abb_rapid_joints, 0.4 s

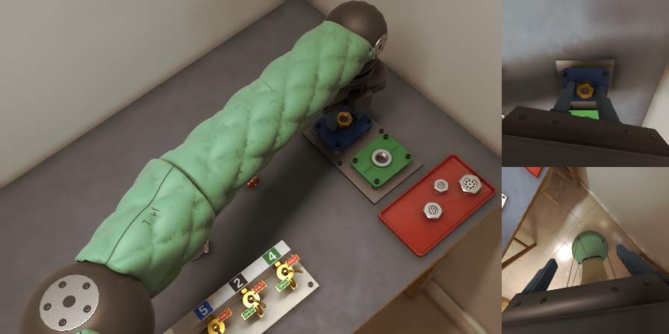R joints 160 13 -139 139 -37 39 -113, 443 -34 336, 0 0 -100, 0 -100 0, 110. L joints 82 34 -93 75 85 -81 -116, 934 209 52, 0 0 -100, 37 -93 0, 40. Torso joints 652. Camera 448 323 810, 47 6 -88, -5 -99 -10
T_ROB_R: MoveAbsJ [160.5,12.7,-139.5,139.1,-36.8,39.2,-113.1], vmax, fine, tool0;
T_ROB_R: g_MoveTo 110.0;
T_ROB_L: MoveAbsJ [81.8,33.6,-93.2,75.3,84.9,-80.7,-116.1], vmax, fine, tool0;
T_ROB_L: g_MoveTo 39.9;
Set_torso [652.2];

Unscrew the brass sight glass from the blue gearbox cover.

T_ROB_L: MoveAbsJ [81.7,33.6,-93.1,75.4,84.8,-80.6,-118.6], vmax, fine, tool0;
T_ROB_L: g_MoveTo 0.0;
